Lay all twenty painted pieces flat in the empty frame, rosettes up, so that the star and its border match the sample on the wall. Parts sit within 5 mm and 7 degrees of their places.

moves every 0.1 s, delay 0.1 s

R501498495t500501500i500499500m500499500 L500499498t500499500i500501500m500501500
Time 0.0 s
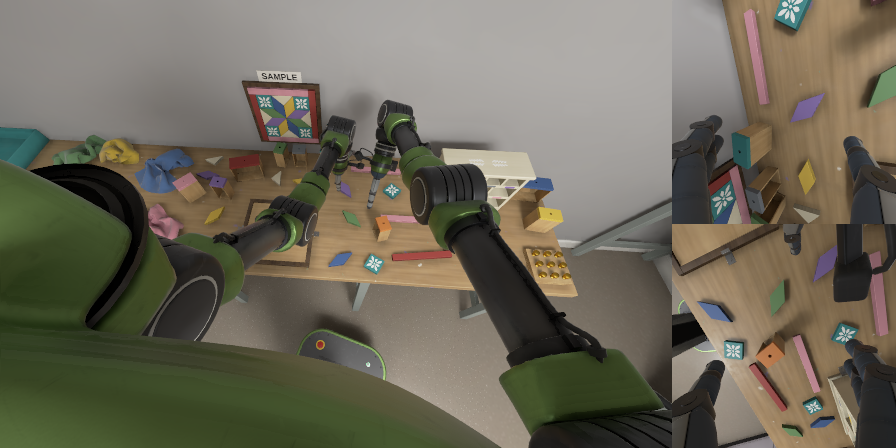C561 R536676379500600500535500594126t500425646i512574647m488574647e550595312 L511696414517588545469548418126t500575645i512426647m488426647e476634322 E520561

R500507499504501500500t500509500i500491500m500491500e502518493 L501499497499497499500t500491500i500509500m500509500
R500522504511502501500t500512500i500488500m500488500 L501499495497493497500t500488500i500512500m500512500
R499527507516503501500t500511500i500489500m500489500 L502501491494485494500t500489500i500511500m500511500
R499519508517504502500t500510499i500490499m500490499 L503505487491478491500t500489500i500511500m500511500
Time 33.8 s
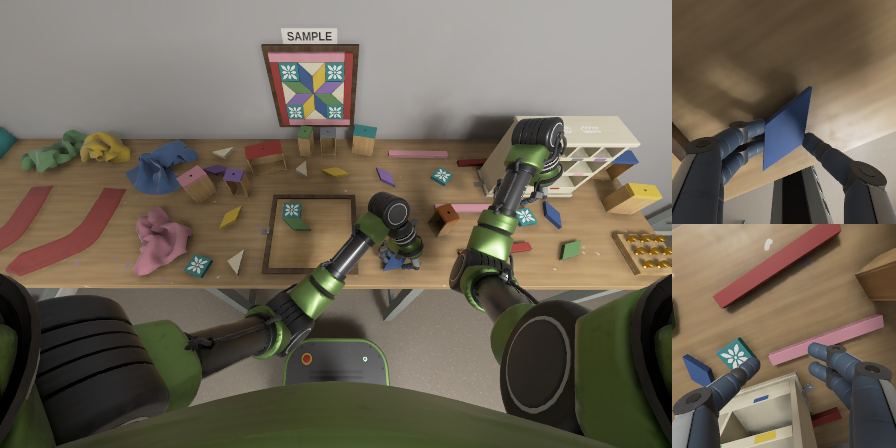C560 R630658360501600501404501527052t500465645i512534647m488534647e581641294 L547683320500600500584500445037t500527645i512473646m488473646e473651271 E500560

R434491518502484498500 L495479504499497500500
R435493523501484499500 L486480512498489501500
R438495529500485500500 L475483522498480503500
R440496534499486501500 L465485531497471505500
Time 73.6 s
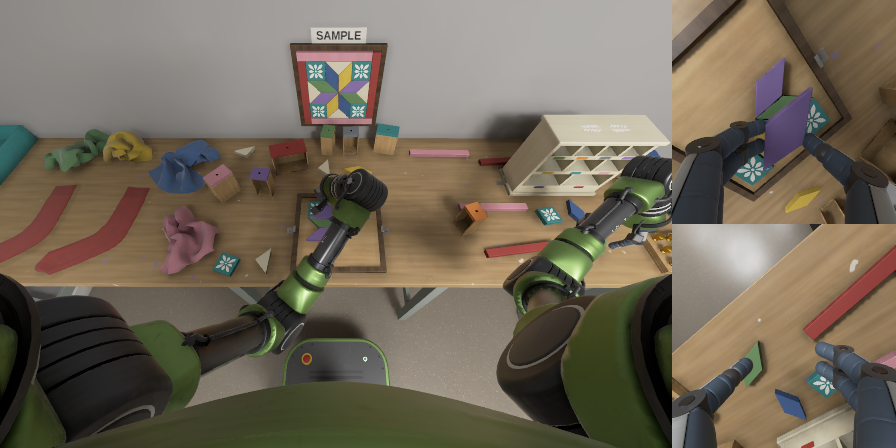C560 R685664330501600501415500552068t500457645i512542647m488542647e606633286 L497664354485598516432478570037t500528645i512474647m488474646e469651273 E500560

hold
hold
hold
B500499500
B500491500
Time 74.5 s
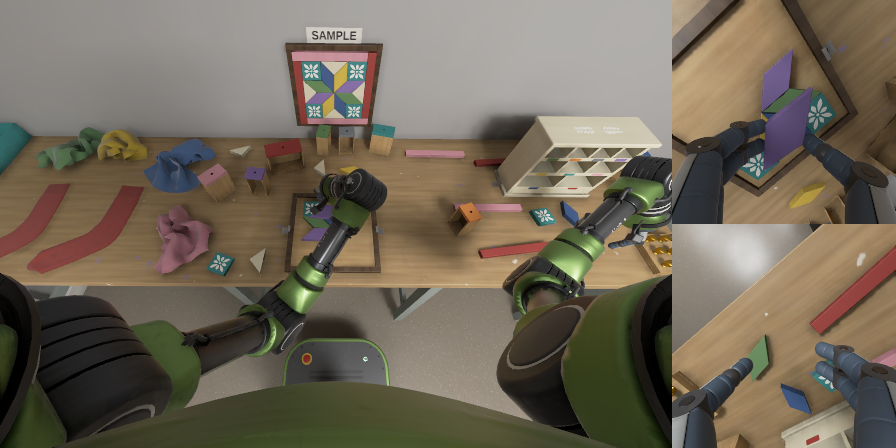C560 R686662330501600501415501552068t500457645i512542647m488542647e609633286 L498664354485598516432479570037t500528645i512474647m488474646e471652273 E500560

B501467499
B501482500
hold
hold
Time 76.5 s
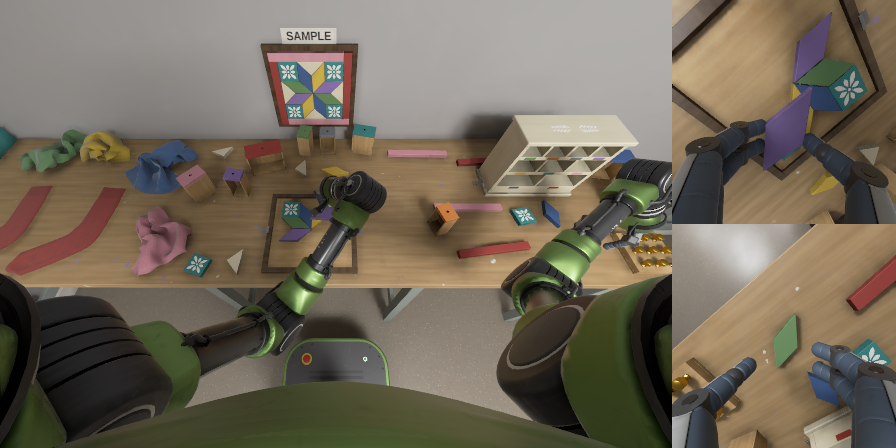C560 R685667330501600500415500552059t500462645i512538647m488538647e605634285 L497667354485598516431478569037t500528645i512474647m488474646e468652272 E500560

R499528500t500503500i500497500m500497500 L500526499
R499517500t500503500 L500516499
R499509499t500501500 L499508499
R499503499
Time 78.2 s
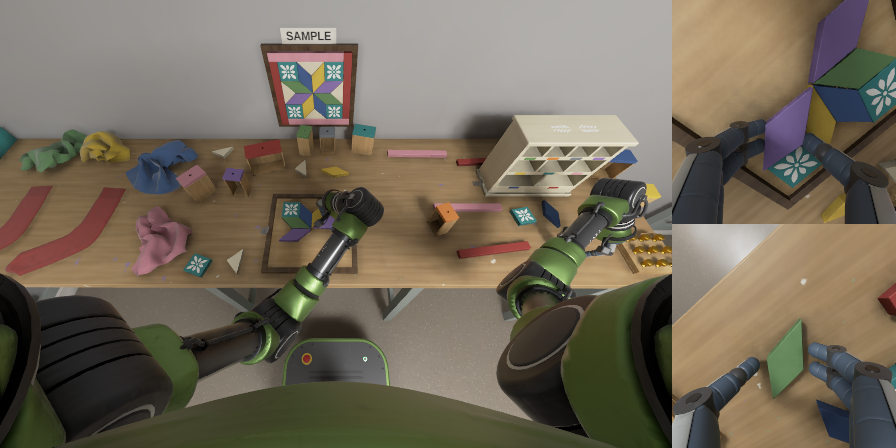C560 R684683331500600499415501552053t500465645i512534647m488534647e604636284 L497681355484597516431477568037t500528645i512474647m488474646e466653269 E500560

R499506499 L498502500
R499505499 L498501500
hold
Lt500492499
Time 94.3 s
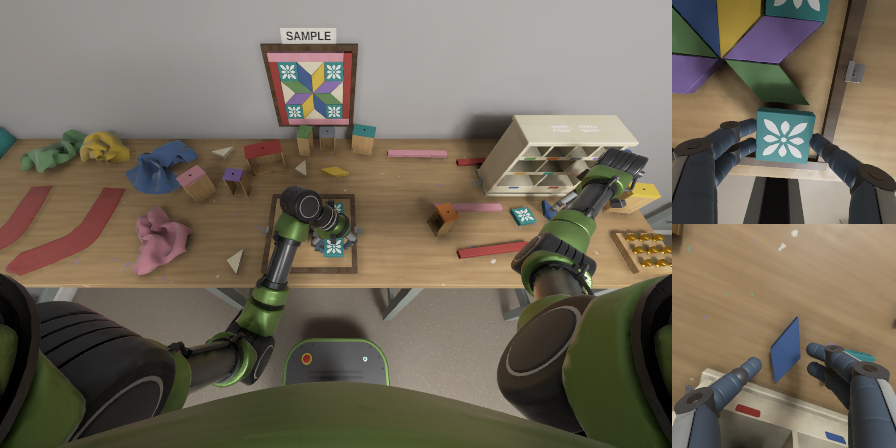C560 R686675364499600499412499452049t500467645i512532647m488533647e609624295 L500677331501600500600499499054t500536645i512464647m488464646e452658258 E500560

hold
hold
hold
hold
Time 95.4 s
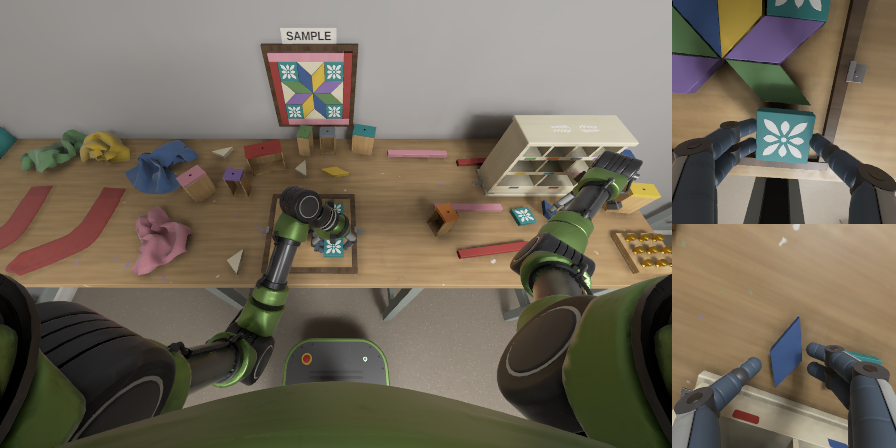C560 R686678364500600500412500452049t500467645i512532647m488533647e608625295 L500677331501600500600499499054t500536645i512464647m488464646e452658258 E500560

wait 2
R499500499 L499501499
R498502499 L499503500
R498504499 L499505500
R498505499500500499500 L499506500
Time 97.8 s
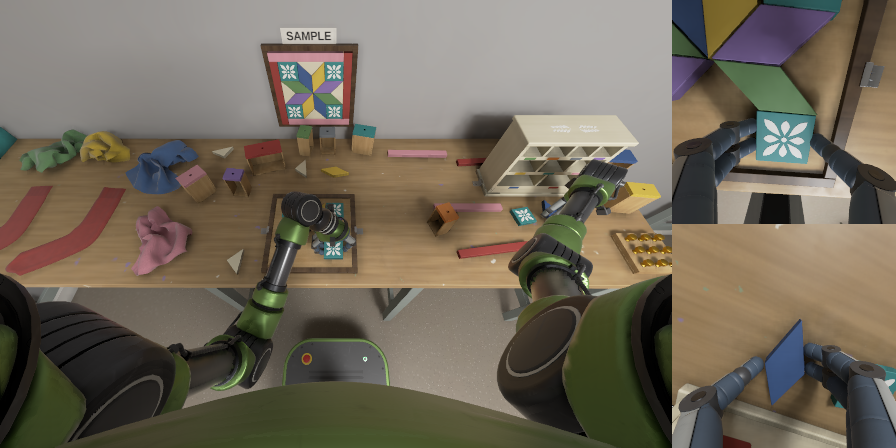C560 R685685364501600500412501452044t500469646i512529647m488530647e608625295 L500683332501600500600499499055t500537645i512464647m488464646e451658257 E500560

Rt500501500i500499500m500495500 Lt500504500i500496500m500496500
Rt500504499i500497499m500497499 Lt500505500i500495500m500496500
Rt500507497i500494498m500495498
Rt500512497i500491498m500493498 Li500498500m500498500
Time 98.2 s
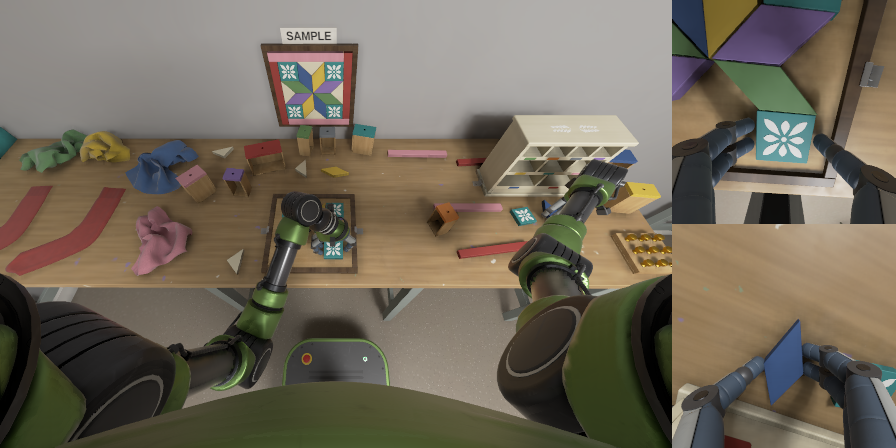C560 R685685364501600500412501452039t500471646i512527647m488527647e608625295 L500683331501600500600499499065t500542645i512459647m488460646e451658257 E500560

Rt500511497i500492498
Rm500492498
Ri500491497 L499498499
L499496499
L499492499
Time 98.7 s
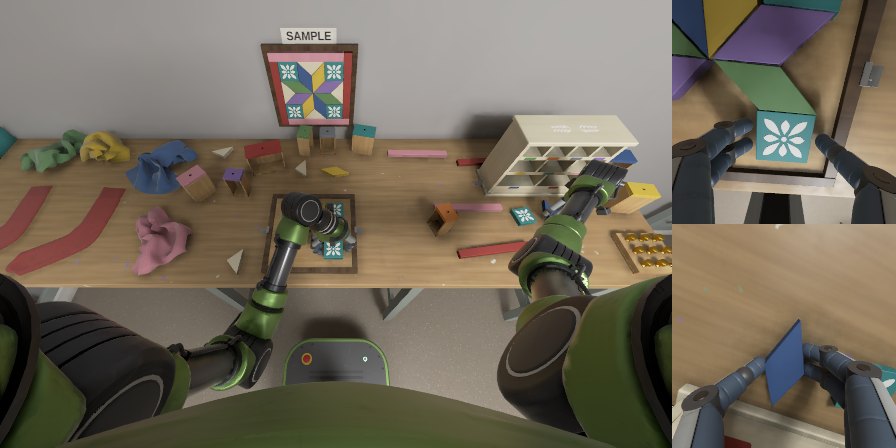C560 R685685364501600500412501452037t500472645i512526647m488527646e608625295 L500683331501600500600499499068t500543645i512458647m488459646e451658257 E500560

L499489499
R499498499 L499484499
R499497499 L499480499
R499495499 L492478495
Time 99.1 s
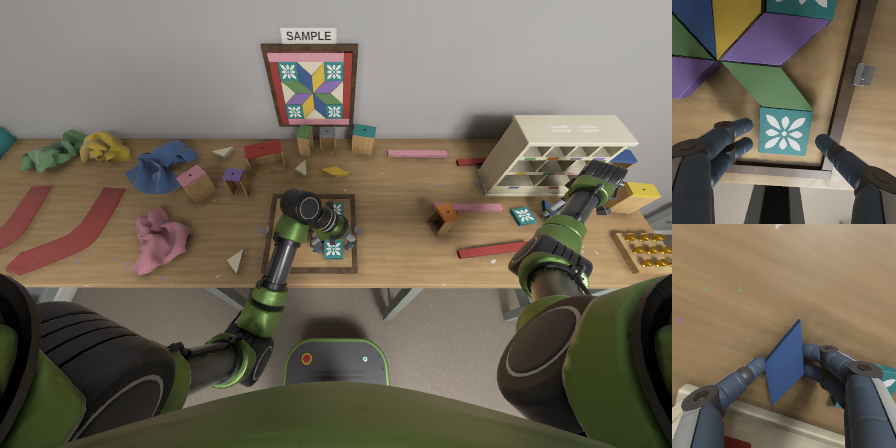C560 R685685364501600500412501452037t500472645i512526646m488527646e608625295 L500680331501600500600499499068t500543645i512458647m488459646e451658257 E500560

R499493499 L482480488500502500500
R499490499 L470484481501504499500
R498487499 L462488476501505499500
R498482499 L464492478501505499500
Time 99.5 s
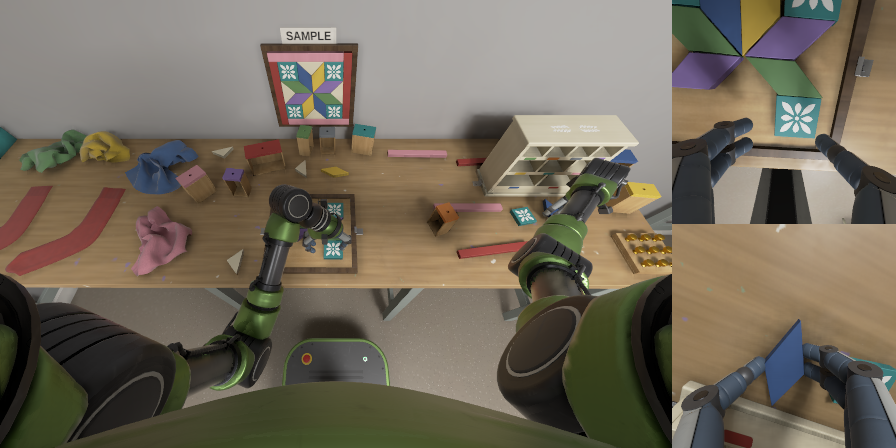C560 R685684364501600499412500452037t500472645i512526646m488527646e608625294 L496674329501600501600499497068t500543645i512458647m488459646e450658257 E500560

R498478499 L472496482
R496471498 L483498489
R491465497501501500500
R478460494501501499500
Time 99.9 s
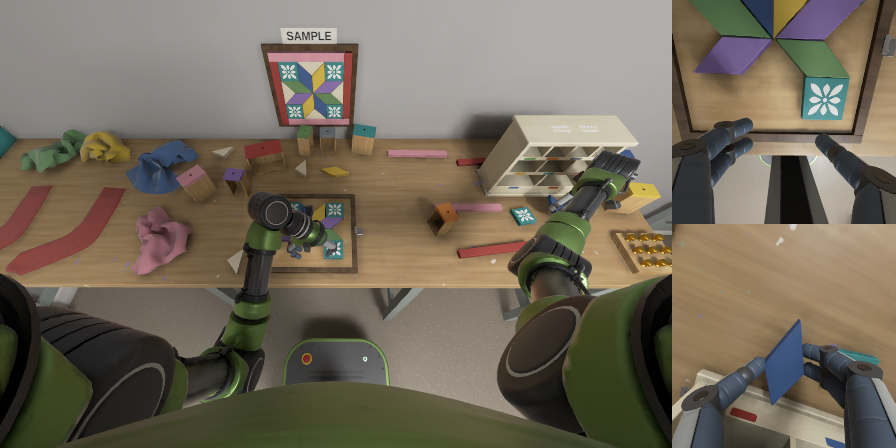C560 R685676364501600500412501452037t500472645i512526646m488527646e608626295 L486672323502600502600498493068t500543645i512458647m488459646e448659250 E500560

R463457491501502499500
R447459487501502498500
R436463485502502498500
R427470483502502498500
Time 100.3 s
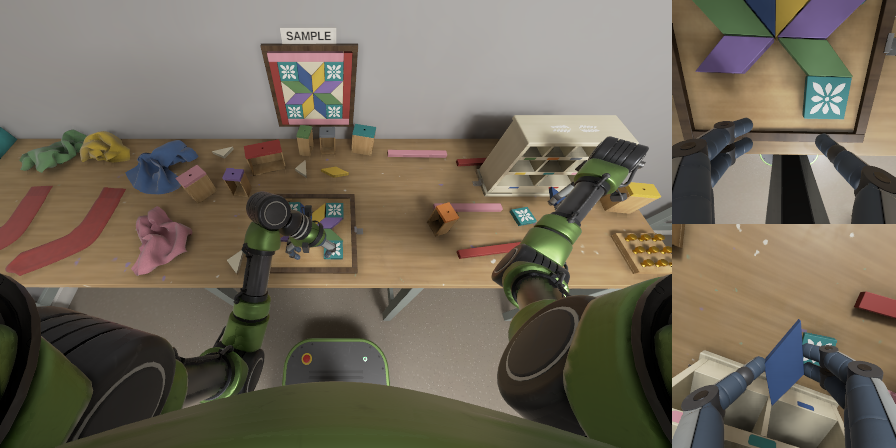C560 R673663361503600502411503454037t500472645i512526646m488527646e601632292 L485672322502600501600498493068t500543645i512458647m488459646e447659250 E500560

R423475482502502498500
R421480481502501498500
R419484481502501498500
R419488480502500498500
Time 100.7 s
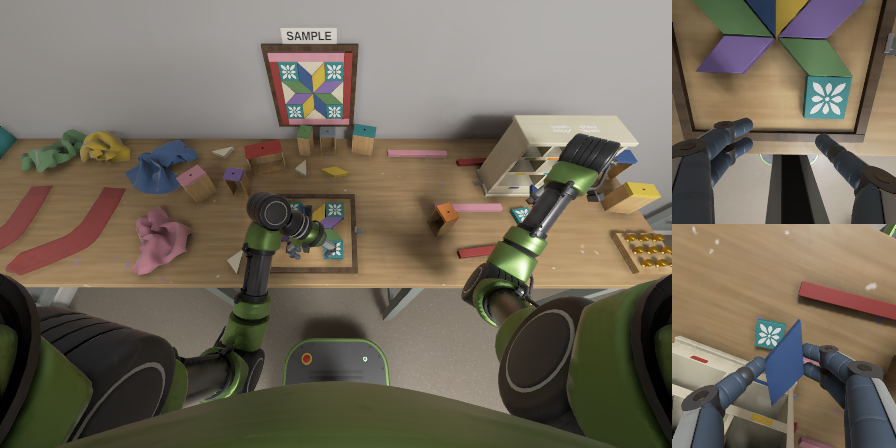C560 R649655356506600505411508456037t500472645i512526646m488527646e588643286 L485672322502600501600498493068t500543645i512458647m488459646e448659250 E500560

R418490480502499498500
R418493480502498498500
R418495481502497498500
R418497481502496498500
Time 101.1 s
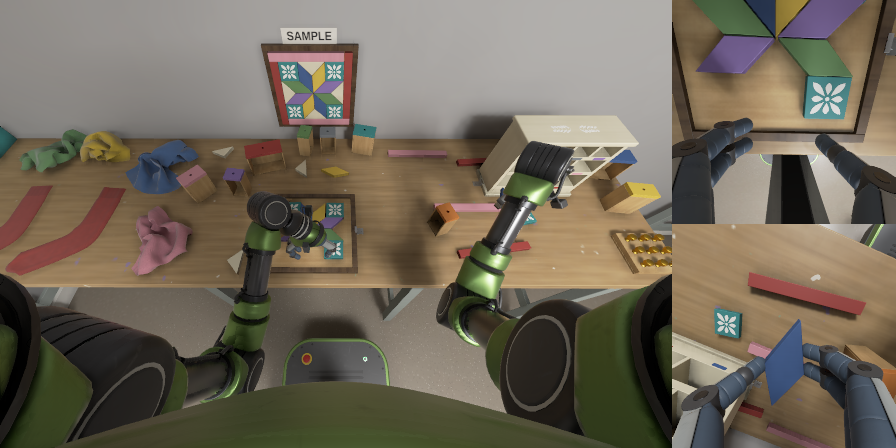C560 R622652350509599508412512455037t500472645i512526646m488527646e574651278 L486672323502600501600498493068t500543645i512458647m488459646e448659250 E500560

R418499481502495498500
R418501481501494497500
R418503481501492497500
R418506481501491497500
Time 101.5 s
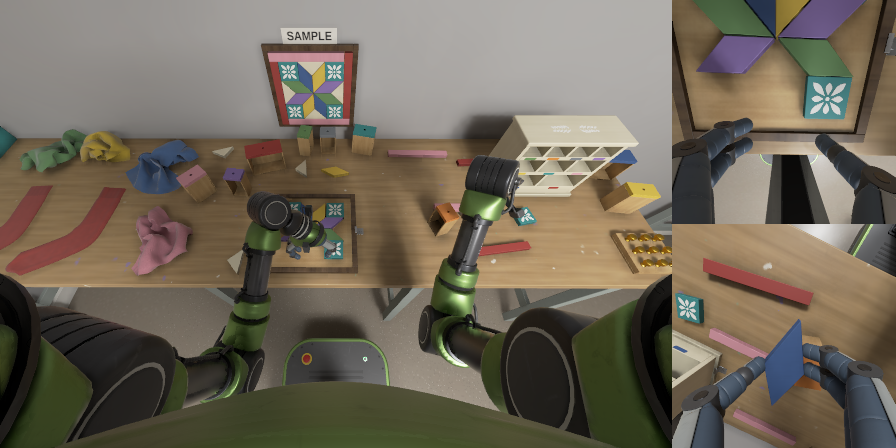C560 R596651345512599511415516450037t500472645i512526646m488527646e562656268 L486672323502600501600498493068t500543645i512458647m488459646e448659250 E500560

R418509480501490497500
R419513481501489497500
R421517481501488496500
R429522483500488497500
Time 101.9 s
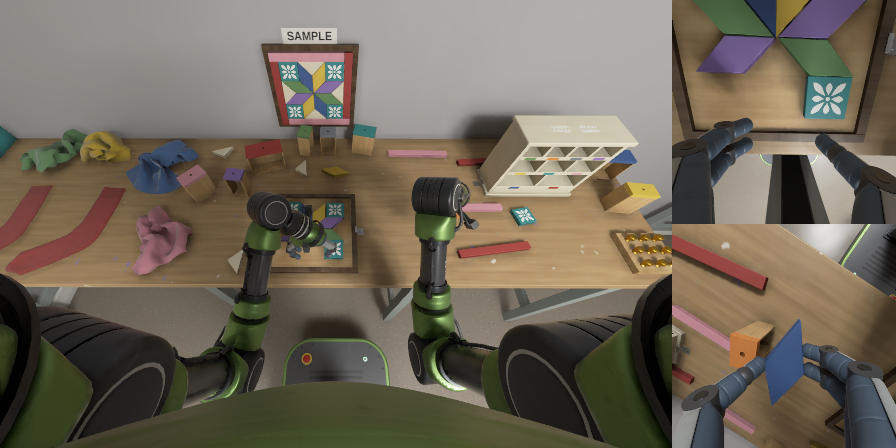C560 R569654339515598514422520441037t500472645i512526646m488527646e556658256 L486672323502600501600498493068t500543645i512458647m488459646e448659250 E500560

R439526485500489497500
R457526490500492498500
R474523494500495499500
R488516497
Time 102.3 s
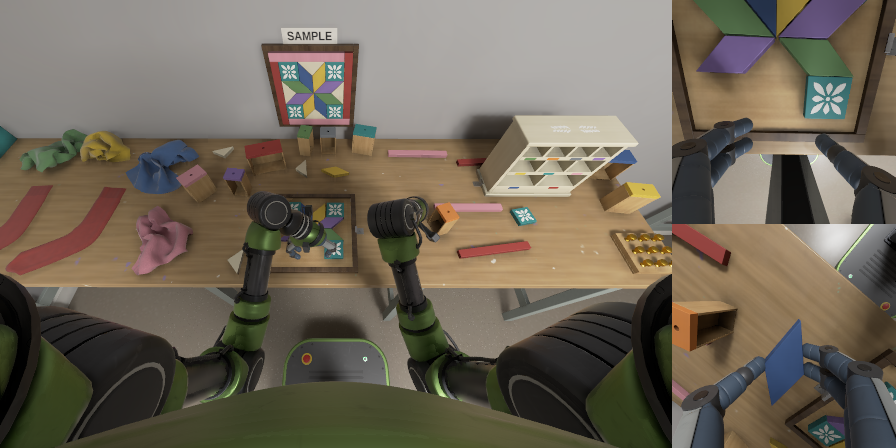C560 R552661335517597516429523433037t500472645i512526646m488527646e556659248 L486672323502600501600498493068t500543645i512458647m488459646e448659251 E500560

R495509498
hold
hold
hold
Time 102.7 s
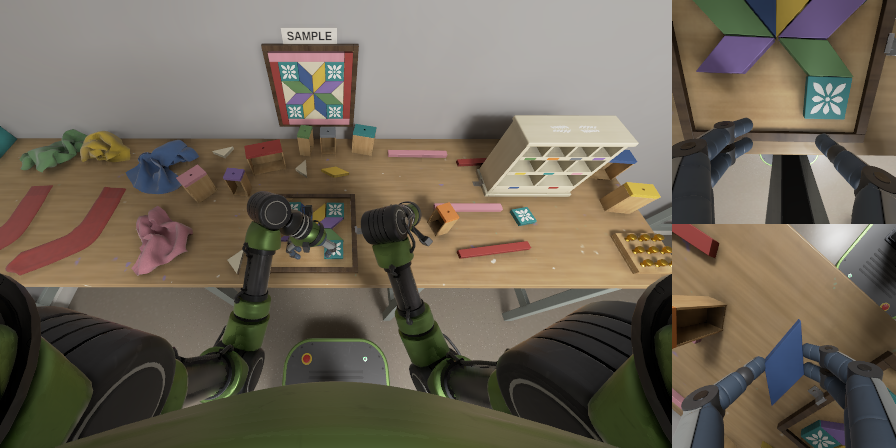C560 R548665334517597516430523432037t500472645i512526646m488527646e557659245 L486672323502600501600498493068t500543645i512458647m488459646e448659251 E500560

Ri500492498
hold
hold
R501500499
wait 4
B500505500
B500516500
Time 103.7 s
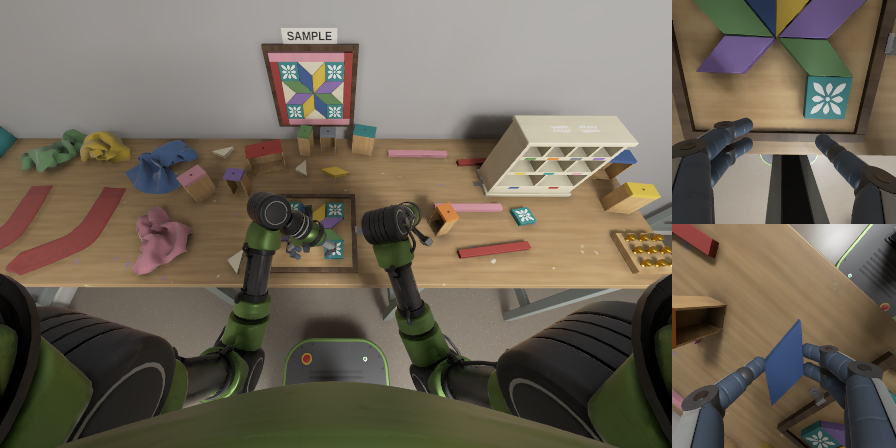C560 R549666334517597516430523432037t500472645i512526646m488527646e557659245 L486672323502600501600498493068t500543645i512458647m488459646e448659251 E500560

R499499499 B500530500
B500543501
B500554501
B500561501
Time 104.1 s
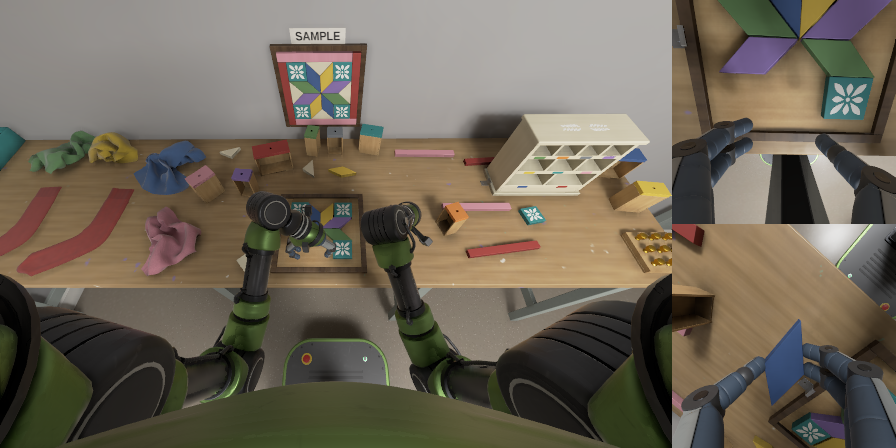C560 R547666334516597516430523432037t500472645i512526646m488527646e554659245 L484672323501600501600499493068t500543645i512458647m488459646e446659250 E500560

B501565500
B501565500
B500562500
B500555501
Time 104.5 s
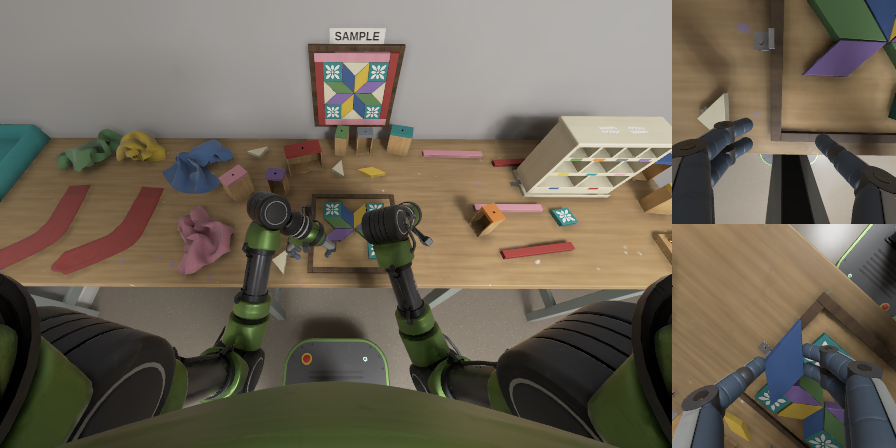C560 R549666334517597516430523432037t500472645i512526646m488527646e557659245 L486672323502600501600498493068t500543645i512458647m488459646e449659251 E500560

B500547501
B500536501
B500524500
hold
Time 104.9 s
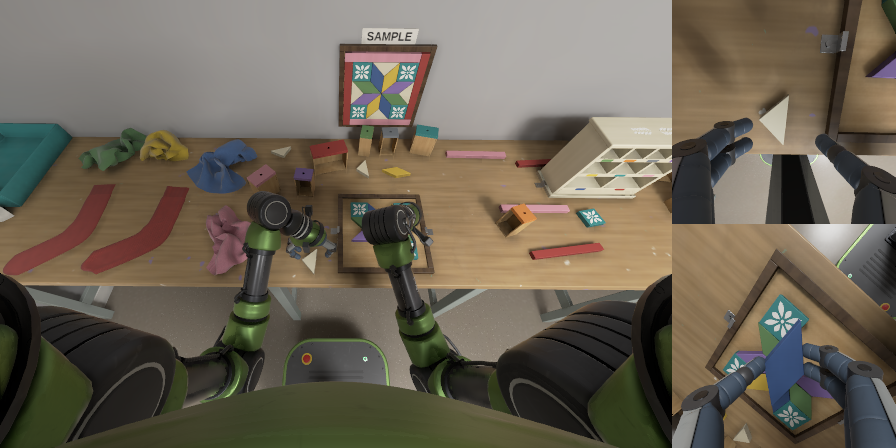C560 R550665334517597516430524432037t500473645i512526646m488527646e559659245 L486672323502600501600498493068t500543645i512458647m488459646e450659251 E500560

hold
hold
hold
hold
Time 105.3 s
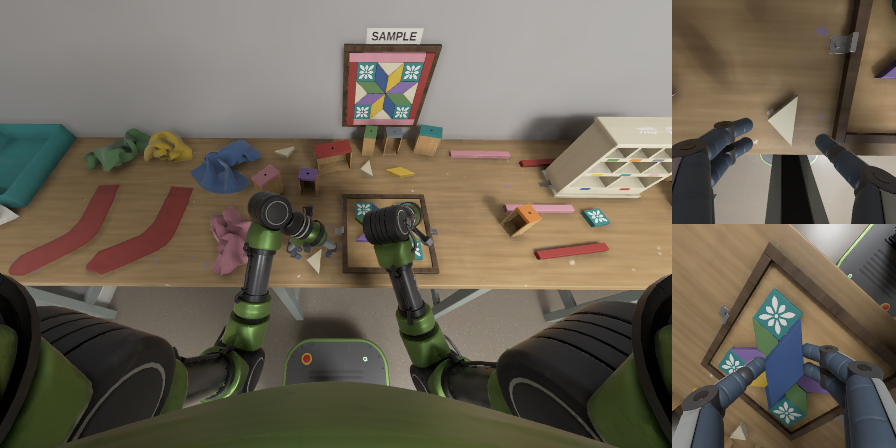C560 R549666334517597516430523432037t500472645i512526646m488527646e557659245 L486672323502600501600498493068t500543645i512458647m488459646e448659251 E500560

hold
hold
hold
hold
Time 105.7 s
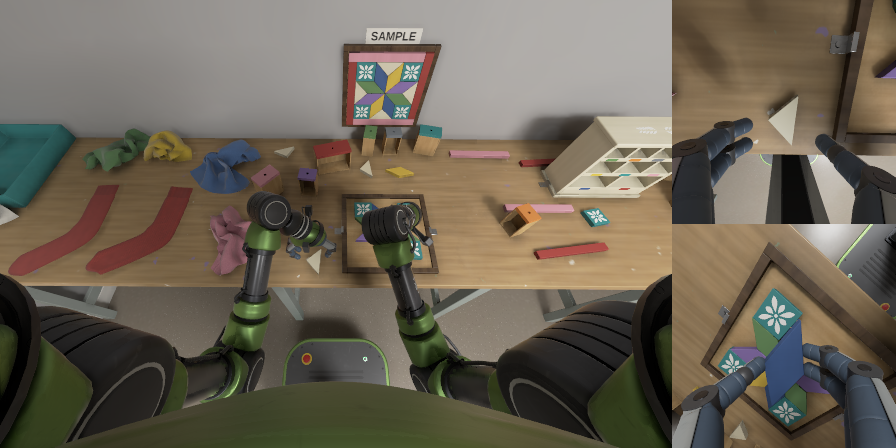C560 R549666334517597516430523432037t500473645i512526646m488527646e557659245 L486672323502600501600498493068t500543645i512458647m488459646e449659251 E500560

R500503499
R499509499500501501500
R498520498
R498528498
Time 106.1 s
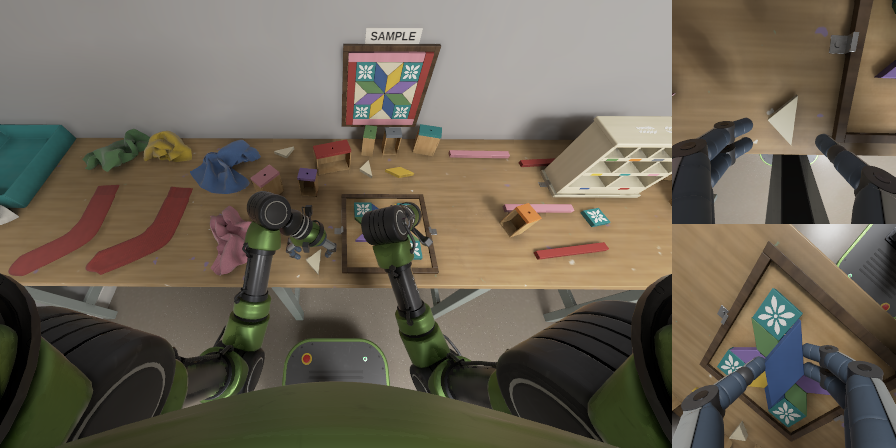C560 R549666334517597516430523432037t500472645i512526646m488527646e557659245 L486672323502600501600498493068t500543645i512458647m488459646e448659251 E500560

R498529498
R499523499
R499514499
R499507499
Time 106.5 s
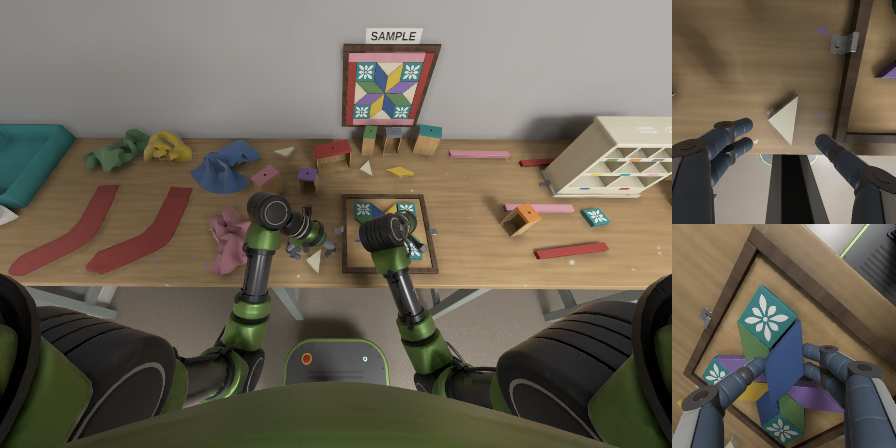C560 R548676334517597515430523433037t500472645i512526646m488527646e559659241 L486672323502600501600498493068t500543645i512458647m488459646e448659251 E500560

hold
hold
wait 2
R500501500
R499503500500501500500
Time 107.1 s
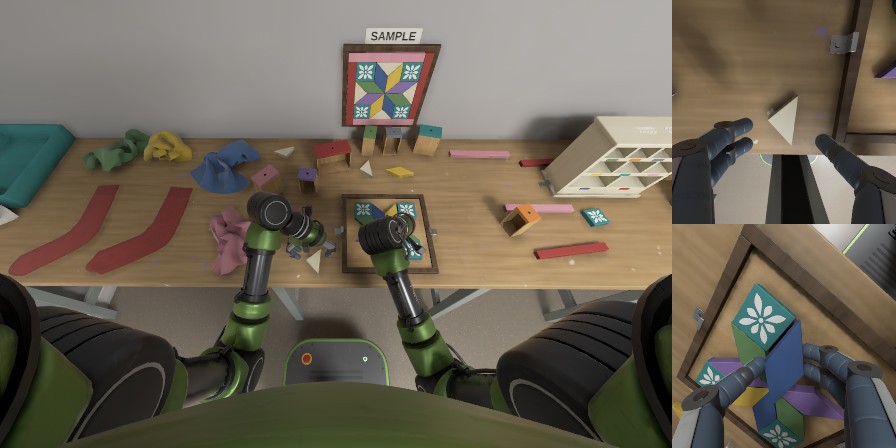C560 R548677334516597516430523433037t500472645i512526646m488527646e559659240 L486672323502600501600498493068t500543645i512458647m488459646e448659251 E500560

R499505500
R499506499
R500506499
R500507499
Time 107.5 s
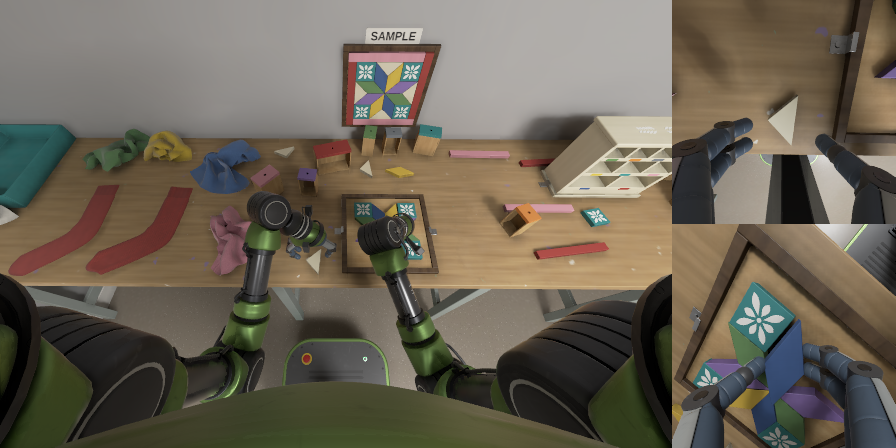C560 R548679334516597515429522433037t500472645i512526646m488527646e559659240 L486672323502600501600498493068t500543645i512458647m488459646e448659251 E500560

R500507499
R501506500
R503504501
hold
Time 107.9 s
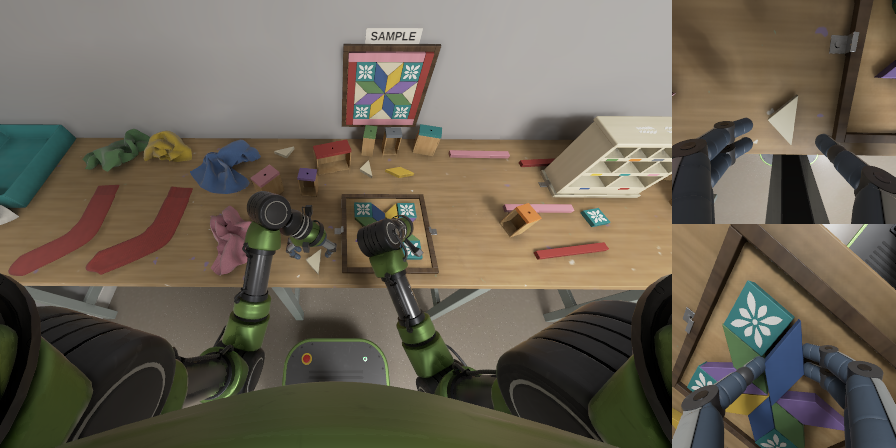C560 R548681334517597515429523433037t500472645i512526646m488527646e559659239 L486672323502600501600498493068t500543645i512458647m488459646e448659251 E500560

hold
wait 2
Rt500507498i500495499m500494498 L500500499t500495500i500505500m500505500
R500499500t500502500i500498500m500498500 L500503500500500501500t500492500i500508500m500507500
R501499501t500499500i500501500m500501500 L500510500499501502500t500496500i500503500m500503500
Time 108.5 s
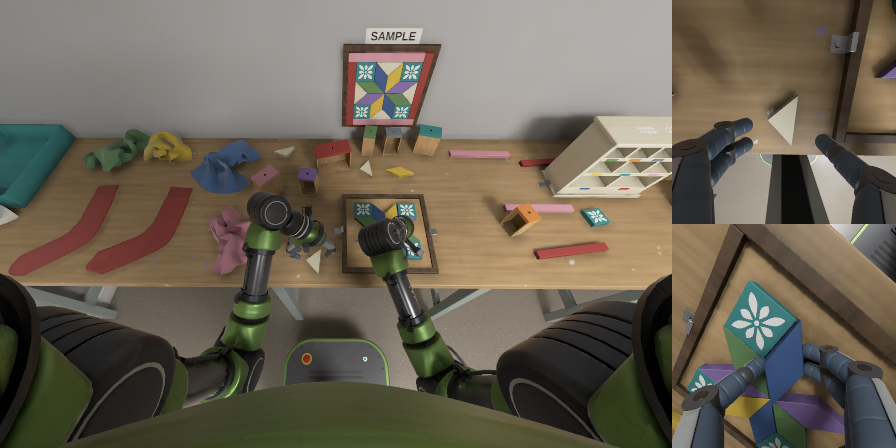C560 R548682335516597515429522433037t500472645i512526646m488527646e559659239 L486672323502600501600498493067t500543645i512459647m488459646e448659251 E500560

R503499502t500498500i500502500m500502500 L500518500t500498500i500502500m500502500
R503499502t500497500i500503500m500504500 L499520500t500495500i500505500m500505500
R503499502t500496500i500504500m500504500 L499516499
L499510499i500505500
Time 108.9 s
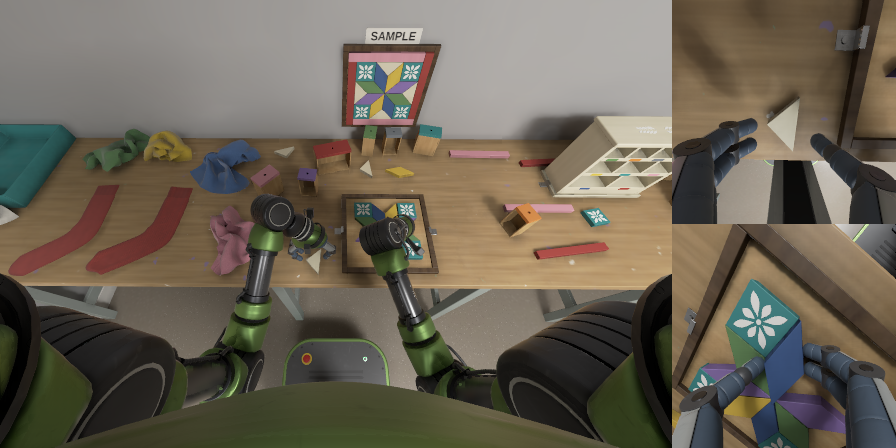C560 R549682335516597515429522433041t500470645i512528647m488529647e559659239 L486675323500600500600500492057t500538645i512463647m488463646e448659250 E500560

R501498500i500503500 L500505499t500499500i500501500m500501500
R500494499 Lt500495499i500504499m500504499
R500489498t500499500m500501500 Lt500498500i500502500m500502500
R499483498 Lt500497500i500503500m500502500
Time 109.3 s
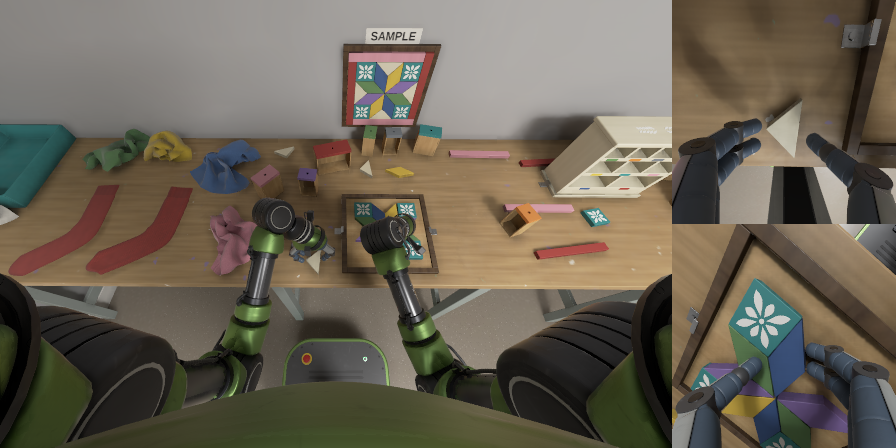C560 R550681336516597515429522433048t500467645i512532647m488532647e559659240 L485679323500600500600500492047t500533645i512468647m488468646e448659248 E500560

R499479500 Lt500500501i500501500
R501481512499499501500
R504485527498498502500
R507491544497497502500
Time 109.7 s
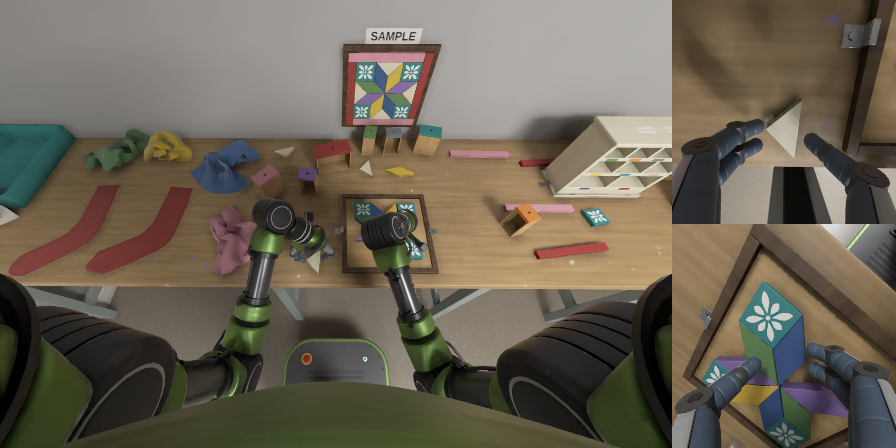C560 R549676336516597515429522433049t500467645i512532647m488532646e558659243 L485679323500600500600500492043t500531645i512471647m488470646e448659248 E500560

R509495557497496503500 Li500499500
R511497567496495503500
R513498573496495504500
R513499576496494504500
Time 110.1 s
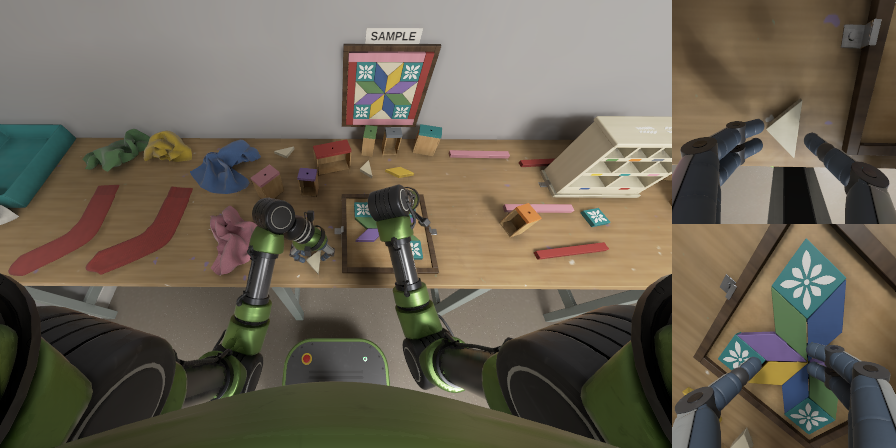C560 R552674353513599512431517429049t500466645i512532647m488532646e553658258 L485679323500600500600500492044t500531646i512470646m488470646e448659248 E500560

R513500577496493504500
R513501577496493504500
R513502576496493504500
R512503574496493504500
